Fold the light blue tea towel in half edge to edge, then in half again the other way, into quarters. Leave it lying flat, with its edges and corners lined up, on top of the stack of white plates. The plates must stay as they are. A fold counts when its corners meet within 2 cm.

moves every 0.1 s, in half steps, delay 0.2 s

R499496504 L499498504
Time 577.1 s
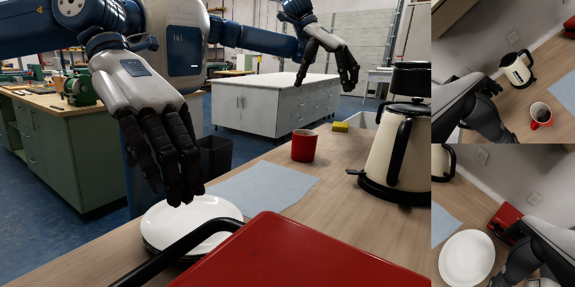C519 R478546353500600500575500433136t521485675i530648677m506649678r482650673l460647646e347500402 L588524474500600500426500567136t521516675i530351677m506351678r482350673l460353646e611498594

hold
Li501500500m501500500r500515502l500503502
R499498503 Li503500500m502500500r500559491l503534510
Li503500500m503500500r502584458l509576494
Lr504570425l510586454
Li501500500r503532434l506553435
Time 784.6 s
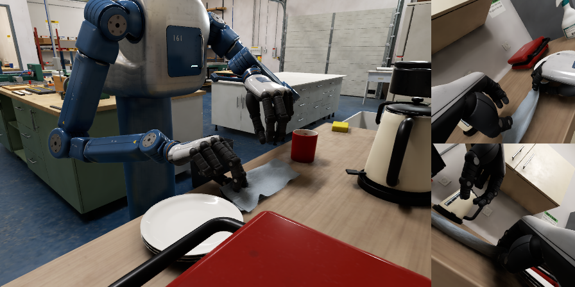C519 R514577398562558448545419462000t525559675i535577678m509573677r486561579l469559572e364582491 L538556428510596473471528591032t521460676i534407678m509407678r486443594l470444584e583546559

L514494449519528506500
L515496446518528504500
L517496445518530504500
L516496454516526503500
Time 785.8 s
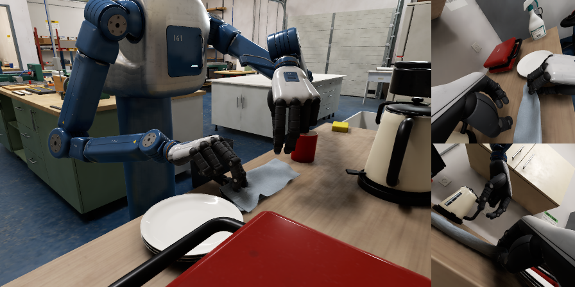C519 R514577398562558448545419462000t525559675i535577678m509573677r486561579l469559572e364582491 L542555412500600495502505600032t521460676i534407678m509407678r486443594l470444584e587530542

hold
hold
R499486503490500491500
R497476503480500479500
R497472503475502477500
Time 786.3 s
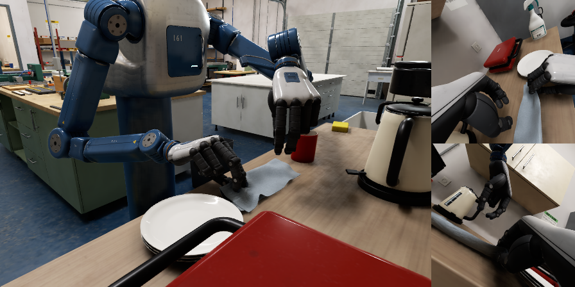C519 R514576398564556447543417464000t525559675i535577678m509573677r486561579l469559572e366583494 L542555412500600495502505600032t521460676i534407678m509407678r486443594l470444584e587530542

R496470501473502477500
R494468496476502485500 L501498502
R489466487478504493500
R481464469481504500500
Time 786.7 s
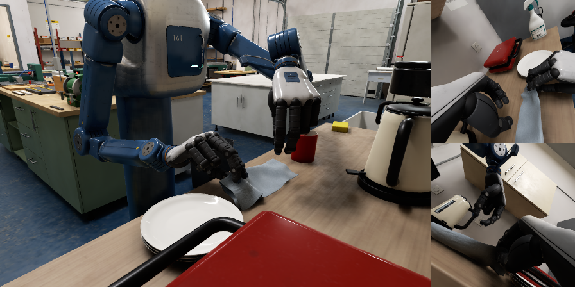C519 R513569397570536438530407480000t525559675i535577678m509573677r486561579l469559572e382587516 L542555412500600495502505600032t521460676i534407678m509407678r486443594l470444584e587530542

R472466450483506506500
R465470442484504508500e482502443
R461480443486502509500e473498440 L498498501
R460488444489500510500e467496440 L496496499500502500500
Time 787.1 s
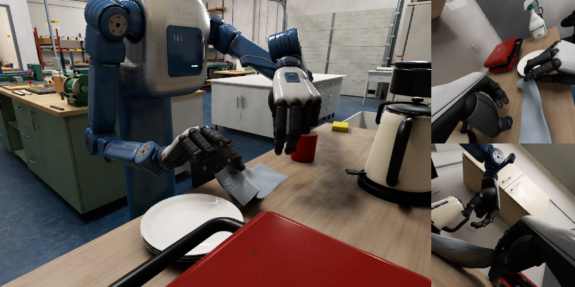C519 R508562387567529432532406491000t525559675i535577678m509573677r486561579l469559572e382588510 L542555412500600495502505600032t521460676i534407678m509407678r486443594l470444584e587530542

R458490445491502510500e467494440 L494496496
R456492447490502508500 L493496492498504501500
R455494450492500507500 L492496490
R453494450492502507500 L492494488500504500500
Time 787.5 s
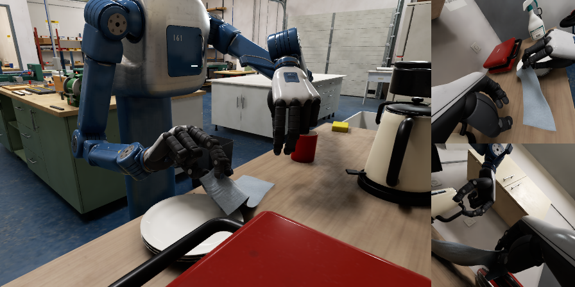C519 R499560375565528429538408498000t525559675i535577678m509573677r486561579l469559572e374586498 L541555410499600494504506600032t521460676i534407678m509407678r486443594l470444584e586529541

R453494450494502508500 L489494487499504498500
R452496453496502508500 L488494485497504499500e496490482
R452494453496502508500 L488494483498504501500
R452494453495502510500 L488492483498506501500
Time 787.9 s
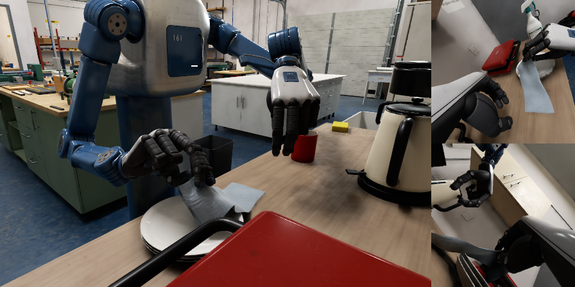C519 R489560364563529428543410502000t525559675i535577678m509573677r486561579l469559572e366583489 L539554407500600494506506600032t521460676i534407678m509407678r486443594l470444584e585528538

R452494453495502510500 L488494483498506501500
R450496454495502510500 L488494485498504501500
R451500456495504510500 L489494487498504501500
R450500454493504511500e479482469 L491494486500504500500
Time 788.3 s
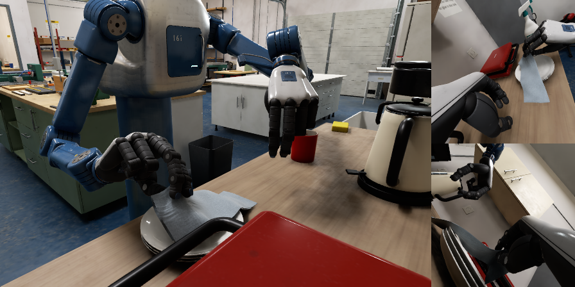C519 R479560353561531427549413504000t525559675i535577678m509573677r486561579l469559572e357578480 L537553402499600493510507599032t521460676i534407678m509407678r486443594l470444584e584527534

R451500456493502511500e481482469 L491496486500504500500
R450500454493502511500e478480467 L489494487498504501500
R452502457494504513500e478480467 L490496489497504499500
R468500475e486486477 L494494494
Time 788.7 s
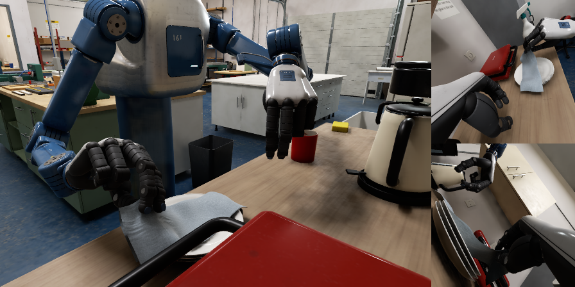C519 R470560344557532424555417507000t525559675i535577678m509573677r486561579l469559572e352573474 L535553399499600494513506599032t521460676i534407678m509407678r486443594l470444584e582526530

R487496492e496494489
R499496503 L501496504
hold
hold
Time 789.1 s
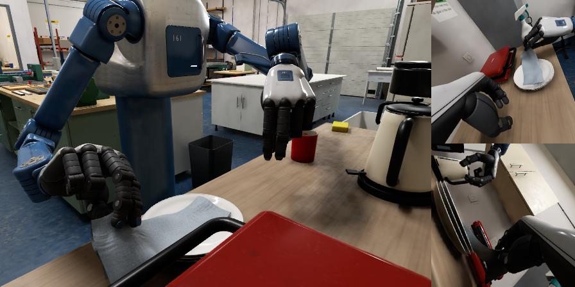C519 R464561339555532423559420508000t525559675i535577678m509573677r486561579l469559572e350571472 L534552397499600493514507599032t521460676i534407678m509407678r486443594l470444584e582525530

hold
L499496503
L497494503
hold
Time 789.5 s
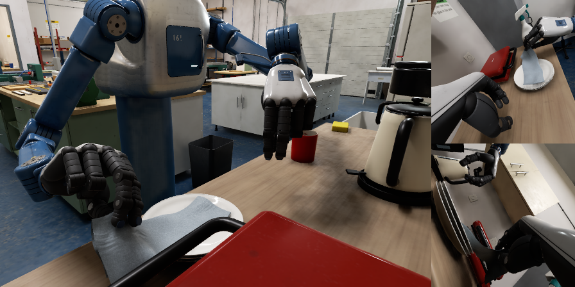C519 R464561339555532423559420508000t525559675i535577678m509573677r486561579l469559572e350572472 L534553397499600493514507599032t521460676i534407678m509407678r486443594l470444584e582525530

hold
hold
R503492508486496509500
R506488511474492517500
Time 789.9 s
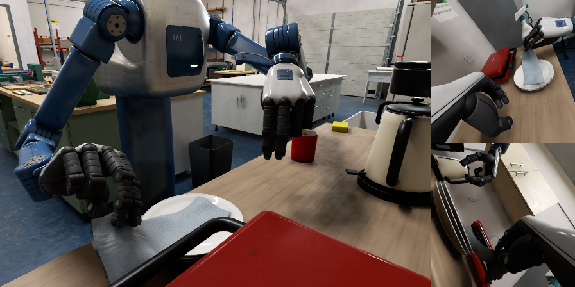C519 R464561339555532423559420509000t525559675i535577678m509573677r486561579l469559572e350572472 L534552397499600493514507599032t521460676i534407678m509407678r486443594l470444584e582525529

R508484510471490521500
R508484510472490522500
R508484510472488522500
R506486513472488522500
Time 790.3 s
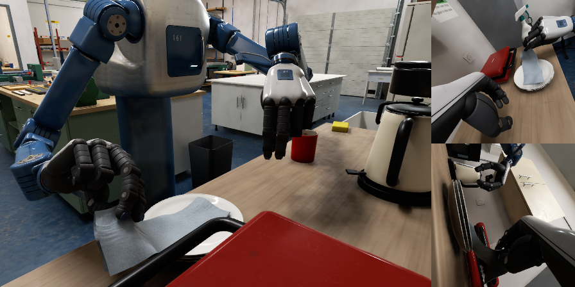C519 R466558341555524420570434529000t525559675i535577678m509573677r486561579l469559572e349570470 L534552397499600493514507599032t521460676i534407678m509407678r486443594l470444584e582525529

R506488511474488524500
R508486510475486526500
R508488510477486525500
R506490513477486525500
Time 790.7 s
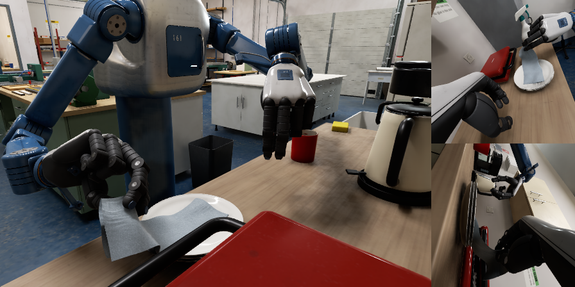C519 R468555342559518421576455547000t525559675i535577678m508573676r486561579l469559572e344565464 L534552397499600493514507599032t521460676i534407678m509407678r486443594l470444584e582525529

R506490513477486527500e475460458
R508490510477484527500e476456453
R508492512479484526500
R508494512479484526500
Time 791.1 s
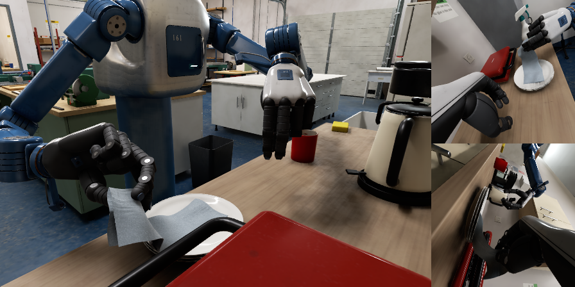C519 R469554344563516424577476559000t524559675i535577678m508573676r486561579l469559572e338556456 L534552397499600493514507599032t521460676i534407678m509407678r486443594l470444584e582525529

R508494512480484528500
R508494510483484529500
R508494510484484529500
R508494512484482529500
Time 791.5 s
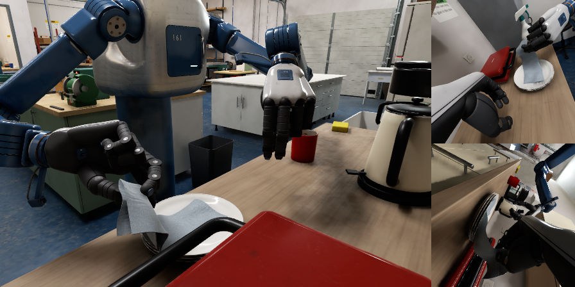C519 R471554346568518429572500569000t524559675i535577678m508573676r486561579l469559572e331544446 L534552397499600493514507599032t521460676i534407678m509407678r486443594l470444584e582525530

R508496512485482531500
R510494511485482531500
R510492511485482531500
R511494513485482531500
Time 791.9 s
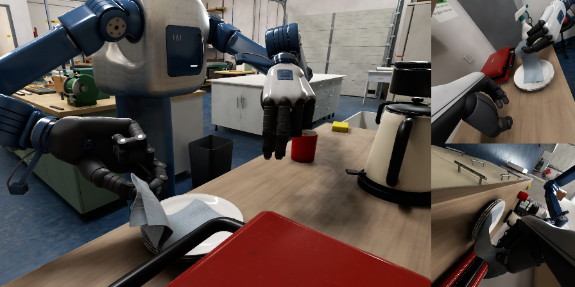C519 R473554348572525435561523576000t524559675i535577678m508573676r486561579l469559572e327528434 L534552397499600493514507599032t521460676i534407678m509407678r486443594l470444584e582525530

R511492513487482530500
R511492513487482530500
R511492513485482531500m499488494
R512494515484482529500
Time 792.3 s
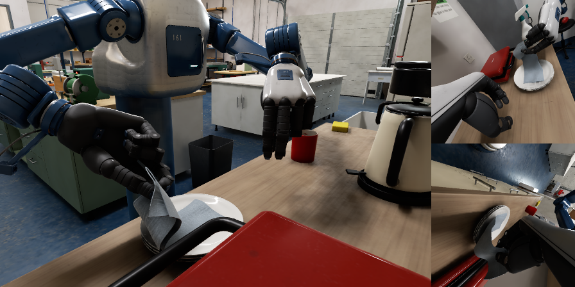C519 R476554351574534441543543579000t524559675i535576678m508573676r486561579l469559572e328510422 L534552397499600493514507599032t521460676i534407678m509407678r486443594l470444584e582525530

R514494516484482529500
R516496516483482529500
R517496518483482529500
R513500519483482529500
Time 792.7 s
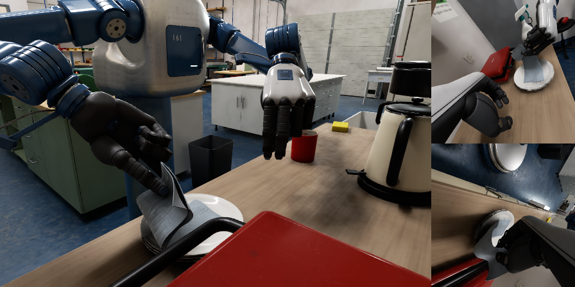C519 R479554353573542446522561577000t524559675i535576678m508573676r486561579l469559572e333492411 L534552397499600493514507599032t521460676i534407678m509407678r486443594l470444584e582525530

R515500518484482527500e560364446
R517500518484482527500e575362447
R517502519484480529500e585372452
R520504523484480527500
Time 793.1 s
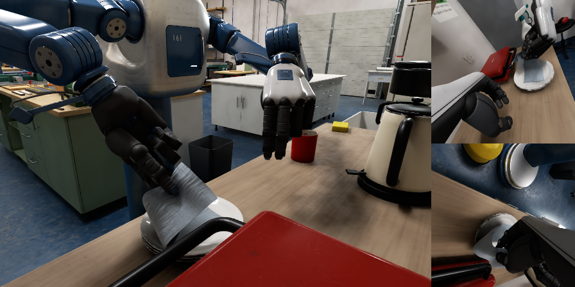C519 R483556356570550450496573568000t524559675i535576678m508573676r486561579l469559572e344468401 L533552397499600493514507599032t521460676i534407678m509407678r486443594l470444584e582525530

R519508523484480527500
R520504521483480525500
R522506520483478525500
R524510519484476522500
